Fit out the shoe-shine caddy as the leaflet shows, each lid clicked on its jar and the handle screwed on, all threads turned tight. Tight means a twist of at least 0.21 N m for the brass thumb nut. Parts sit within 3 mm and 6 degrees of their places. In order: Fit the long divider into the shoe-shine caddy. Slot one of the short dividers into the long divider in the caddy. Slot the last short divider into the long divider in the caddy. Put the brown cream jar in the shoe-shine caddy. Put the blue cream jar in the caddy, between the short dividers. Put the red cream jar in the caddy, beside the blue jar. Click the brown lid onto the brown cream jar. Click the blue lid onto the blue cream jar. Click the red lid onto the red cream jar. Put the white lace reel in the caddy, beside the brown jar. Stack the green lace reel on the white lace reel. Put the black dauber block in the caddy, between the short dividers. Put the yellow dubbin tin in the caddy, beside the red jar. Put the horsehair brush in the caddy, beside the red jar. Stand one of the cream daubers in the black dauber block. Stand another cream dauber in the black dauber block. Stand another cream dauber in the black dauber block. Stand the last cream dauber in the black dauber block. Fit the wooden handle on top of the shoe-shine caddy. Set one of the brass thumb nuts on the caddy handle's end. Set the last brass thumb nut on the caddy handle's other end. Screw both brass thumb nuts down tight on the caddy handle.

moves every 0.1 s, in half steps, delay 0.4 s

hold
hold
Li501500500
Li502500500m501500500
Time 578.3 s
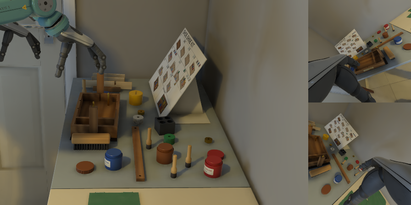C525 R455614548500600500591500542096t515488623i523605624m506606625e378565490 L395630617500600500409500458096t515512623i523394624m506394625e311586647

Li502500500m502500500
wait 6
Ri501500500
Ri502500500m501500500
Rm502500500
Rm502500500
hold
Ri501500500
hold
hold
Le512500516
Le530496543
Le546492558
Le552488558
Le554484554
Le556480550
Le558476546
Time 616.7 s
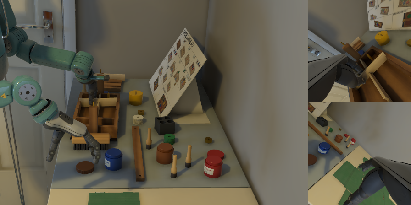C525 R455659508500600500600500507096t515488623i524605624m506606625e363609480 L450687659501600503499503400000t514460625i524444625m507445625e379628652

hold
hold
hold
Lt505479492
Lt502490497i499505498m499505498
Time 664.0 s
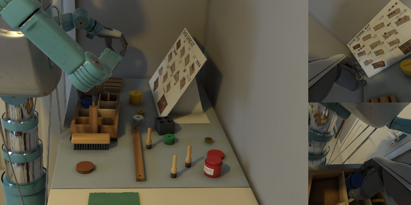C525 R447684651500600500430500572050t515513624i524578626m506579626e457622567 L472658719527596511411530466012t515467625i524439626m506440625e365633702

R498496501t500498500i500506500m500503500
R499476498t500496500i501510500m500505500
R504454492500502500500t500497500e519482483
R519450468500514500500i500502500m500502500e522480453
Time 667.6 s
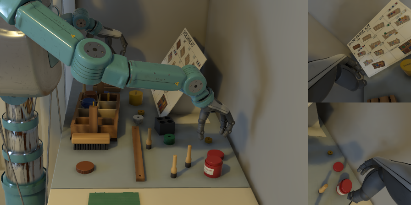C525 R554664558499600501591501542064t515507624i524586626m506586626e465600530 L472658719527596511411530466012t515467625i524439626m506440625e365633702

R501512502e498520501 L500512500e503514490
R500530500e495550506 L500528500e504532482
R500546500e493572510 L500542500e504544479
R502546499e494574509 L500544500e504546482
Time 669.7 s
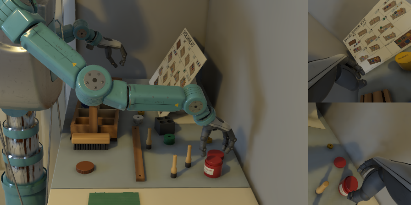C525 R556679558500600500591500541064t515507624i524586626m506586626e465620537 L471669719527596511411530466012t515467625i524439626m506440625e366646696

R500546500
R500538500
R498524501
hold
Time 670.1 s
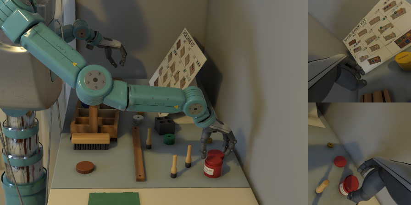C525 R557682558500600500591500541064t515507624i524586626m506586626e465620538 L471669719527596511411530466012t515467625i524439626m506440625e366646696

hold
Rt501502500i500498500m500497500
Rt501504500i500496500m500495500
Rt500504500i500496500m500495500
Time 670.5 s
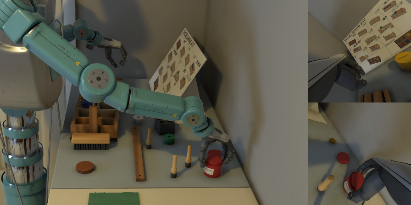C525 R556689558500600500591500541064t515507624i524586626m506586626e467621542 L472669719527596511411530466012t515467625i524439626m506440625e366646696

Rt500504500i500496500m500495500
Rt500504500i500495500m500495500
Rt500504500i500495500m500499500
Rt500499500i500495500
Rt500503500i499498500m500497499
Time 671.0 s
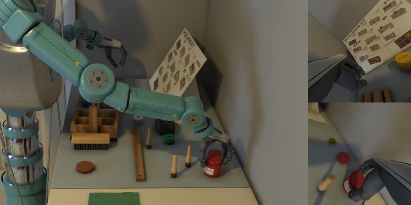C525 R556689558500600500591500541057t515510624i524583626m506582626e467621542 L472669719527596511411530466012t515467625i524439626m506440625e366646696

Rt501511499i499495499m500493498
Rt501519498i499493499m500491498
R500496500t501520497i499492499
R497476502t501520497i499491499m500490498
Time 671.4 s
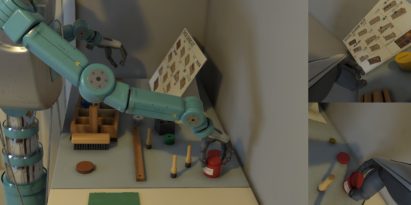C525 R556689558500600500591500541052t515512625i524579626m506580626e467621542 L472669719527596511411530466012t515467625i524439626m506440625e366646696

R492450506500496500500i499490499
R481426515500490500500
R465410524501484502500
R453410531501478502500
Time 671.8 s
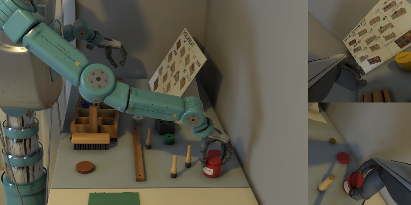C525 R556689558500600500591500541050t515513625i524578625m506578625e467621542 L472669719527596511411530466012t515467625i524439626m506440625e366646696

R448418534500476500500
R436442544501470502500
R426466551501464502500
R420486556501462502500
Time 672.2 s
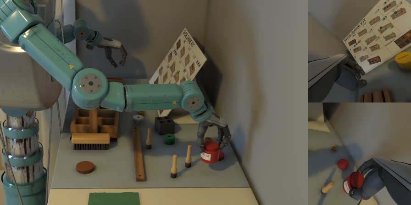C525 R552674561500600500588500547049t515514624i524578626m506578625e462622533 L472669719527596511411530466012t515467625i524439626m506440625e366646696

R420496556501462502500
R420498556501462502500
R420500556501462502500
R420500556501462502500
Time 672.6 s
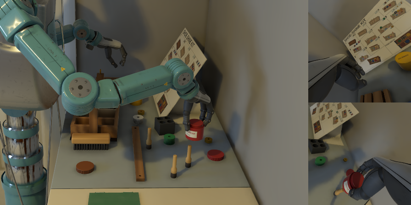C525 R539661570500600500576500565049t515514624i524578626m506578625e457622525 L472669719527596511411530466012t515467625i524439626m506440625e366646696

R420500556501462502500
R420500556501462502500
R420500556501462502500
R420504556501462502500
